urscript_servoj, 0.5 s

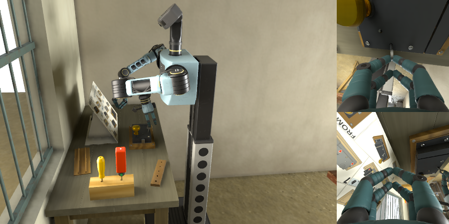R joints 94 95 -120 125 105 -46 -148, 361 -262 160, 16 55 -82, -96 28 0, 0, tips 18 -6 131, 19 7 130, -19 5 130, -19 -8 131. L joints 79 -15 -112 98 -86 73 25, 162 -106 106, -26 12 -96, 4 -99 -13, 0, tips 19 6 130, 19 -10 130, -19 -5 130, -19 6 130. Torso joints 803. Base. Camera 277 1361 830, -13 -91 -40, -99 13 2
servoj([1.6349, 1.6509, -2.0864, 2.1752, 1.8412, -0.7998, -2.5865]) # right
rq_move(255) # right
set_thumb([0.018, -0.006, 0.131]) # right
set_index([0.019, 0.007, 0.130]) # right
set_middle([-0.019, 0.005, 0.130]) # right
set_ring([-0.019, -0.008, 0.131]) # right
servoj([1.3857, -0.2567, -1.9508, 1.7113, -1.5078, 1.2716, 0.4314]) # left
rq_move(255) # left
set_thumb([0.019, 0.006, 0.130]) # left
set_index([0.019, -0.010, 0.130]) # left
set_middle([-0.019, -0.005, 0.130]) # left
set_ring([-0.019, 0.006, 0.130]) # left
set_torso([0.803])
set_base([0.000, 0.000, 0.0000])

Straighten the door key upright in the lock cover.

servoj([1.6348, 1.6524, -2.0866, 2.1754, 1.8417, -0.8000, -2.5882]) # right
set_thumb([0.018, -0.004, 0.130]) # right
set_index([0.019, 0.003, 0.129]) # right
set_middle([-0.019, 0.001, 0.129]) # right
set_ring([-0.019, -0.005, 0.129]) # right
servoj([1.2812, -0.0490, -1.8717, 1.6679, -1.3384, 1.2532, 0.0791]) # left
set_thumb([0.019, 0.000, 0.127]) # left
set_index([0.019, 0.002, 0.125]) # left
set_middle([-0.019, 0.005, 0.125]) # left
set_ring([-0.019, -0.005, 0.125]) # left
